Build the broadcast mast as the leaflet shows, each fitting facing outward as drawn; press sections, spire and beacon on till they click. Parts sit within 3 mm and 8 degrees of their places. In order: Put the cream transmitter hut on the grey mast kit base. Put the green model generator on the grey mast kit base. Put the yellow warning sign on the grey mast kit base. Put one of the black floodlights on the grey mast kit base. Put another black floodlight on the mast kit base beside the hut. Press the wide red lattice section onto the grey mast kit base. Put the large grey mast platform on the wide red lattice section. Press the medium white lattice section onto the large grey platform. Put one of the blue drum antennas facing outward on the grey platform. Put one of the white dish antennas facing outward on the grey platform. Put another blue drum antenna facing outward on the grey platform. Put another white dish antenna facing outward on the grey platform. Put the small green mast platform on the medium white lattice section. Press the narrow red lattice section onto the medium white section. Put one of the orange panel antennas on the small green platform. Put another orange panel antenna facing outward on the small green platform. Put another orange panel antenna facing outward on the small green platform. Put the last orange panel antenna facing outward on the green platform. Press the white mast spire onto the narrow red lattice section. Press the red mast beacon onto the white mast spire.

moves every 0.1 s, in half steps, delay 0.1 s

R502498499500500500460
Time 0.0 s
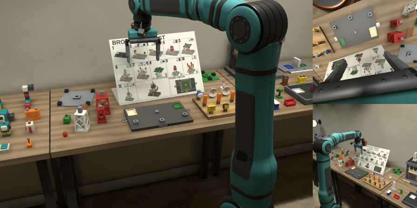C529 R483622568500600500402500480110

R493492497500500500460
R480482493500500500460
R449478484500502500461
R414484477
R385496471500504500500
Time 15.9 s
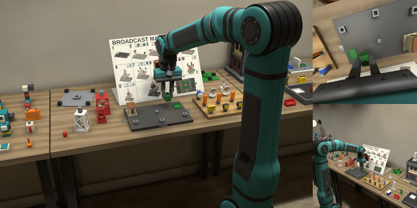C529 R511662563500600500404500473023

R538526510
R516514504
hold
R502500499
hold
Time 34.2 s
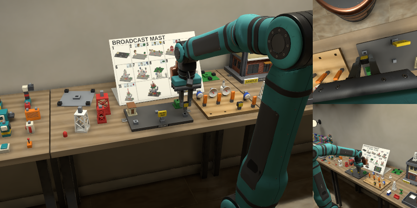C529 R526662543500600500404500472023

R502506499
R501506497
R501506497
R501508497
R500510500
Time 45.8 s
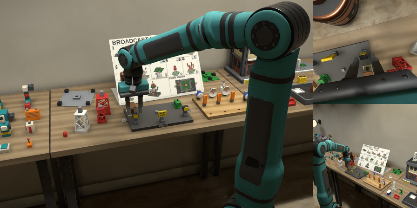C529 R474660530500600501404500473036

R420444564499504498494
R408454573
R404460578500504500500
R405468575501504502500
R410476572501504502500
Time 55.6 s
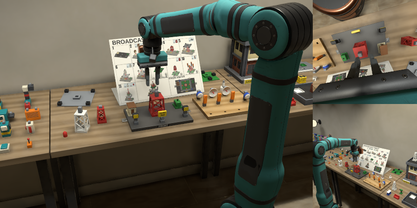C529 R491638549500600500403500474028

R364484534500510500500
R366494545501510502500
R367502551501510502500
R370510556501512502500
R373514560500512500500
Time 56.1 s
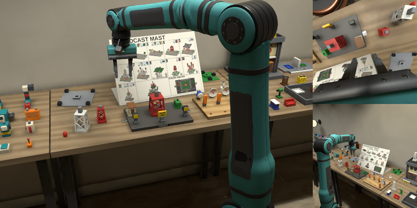C529 R460635558500600500402500482046

R377520564500512500500
R378526565501510502500
R383536565501510502500
R386542566501510502500
R390552565501512502500
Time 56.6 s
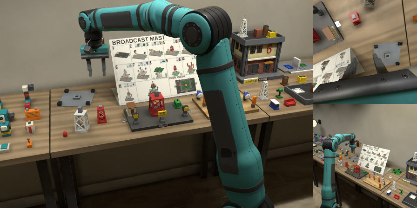C529 R431640573501600500400501491046

R396564564501512502500
R409578559501510502500
R423590550501508502500
R444590535
R467582522
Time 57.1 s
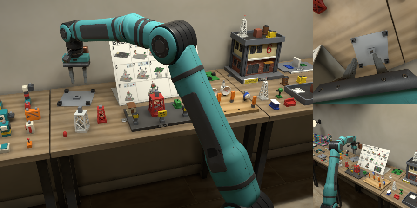C529 R408656587501600500400501499046

R486560508
R497540502
R500518500
hold
hold
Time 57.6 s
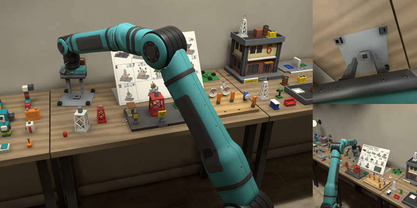C529 R403670590500600501400500500046

hold
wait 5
R502506499
R502514499498500501500
R502522499
R502522499
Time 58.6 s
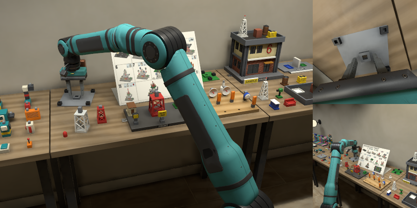C529 R403673590500600500400500500046

R502516499
R502508499
hold
hold
R502496499500500500474
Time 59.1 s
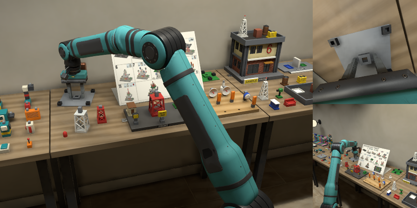C529 R403676590500600500400500500046

hold
hold
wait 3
R501476497
R502452496
R504416495
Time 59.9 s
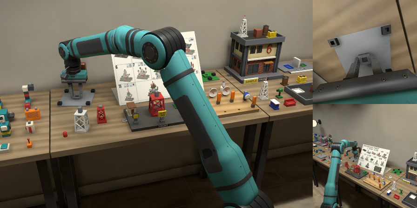C529 R403675590500600500400500500031

R510390494500498500500
R517370490500496500500
R526360485500492500500
R535358477500492500500
R545360471500492500500
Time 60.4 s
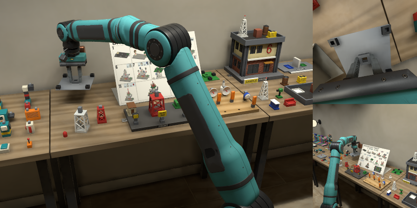C529 R405652589500600500400500497031

R556370462500492500500
R569378456500492500500
R583392448500492500500
R596404443500492500500
R608424436499490498500
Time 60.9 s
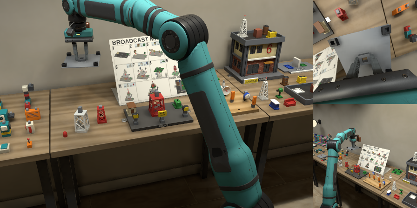C529 R419623580500600500400500491031

R616440433500490500500
R622462432500492500500
R627480432500492500500
R631498434499492498500
R631514438499492498500
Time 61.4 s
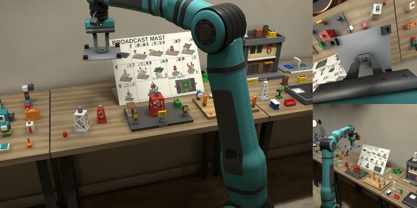C529 R445611565500600500401500484031

R630530444502492499500
R628544449502492499500
R625558456500492500500
R620570463499492498500
R611582476499492498500
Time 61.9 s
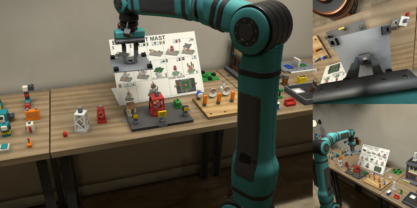C529 R474619552500600500403500477031

R598588486
R578588498
R557578506
R533558508
R517538506
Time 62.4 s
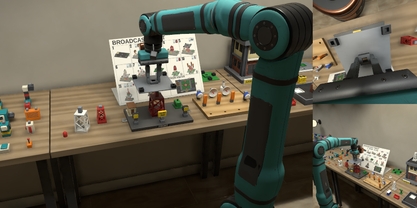C529 R495639550500600499403500474031

R507516500
hold
hold
hold
hold
hold
